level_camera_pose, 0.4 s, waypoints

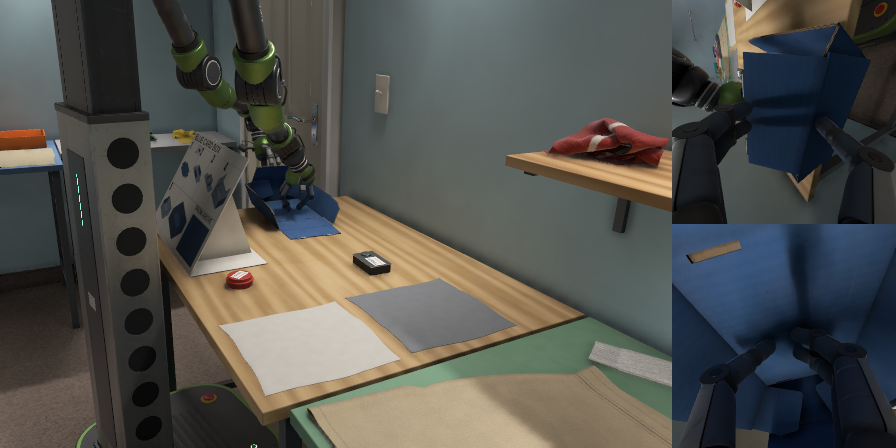R -121 515 1728, -20 93 31, -95 -11 -28, 17, tips 0 -18 145, 12 16 146, -12 17 146. L -199 431 1828, 36 52 -77, -22 85 47, 70, tips 0 44 145, 12 -42 147, -12 -44 147. Base. Camera 537, 1 32 95, 100 -3 0
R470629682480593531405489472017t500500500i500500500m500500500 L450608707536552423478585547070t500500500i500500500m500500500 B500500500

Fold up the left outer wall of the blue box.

R470632680479593530405488472040t500482505i500508503 L450610708536552422478585547054t500491500i500507500m500508500
